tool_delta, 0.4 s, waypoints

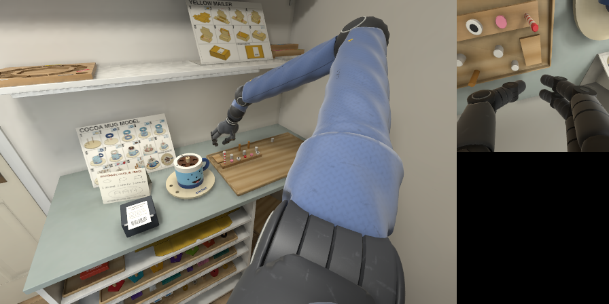R -46 545 981, -34 86 38, -93 -23 -30, 26, tips 0 -25 177, 15 23 178, -15 23 178. Base. Head -60 32. Camera 664, 0 53 85, 100 0 0

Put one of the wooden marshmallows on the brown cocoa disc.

R499459552498491499501t500500500i500501500m500500500 B500500500
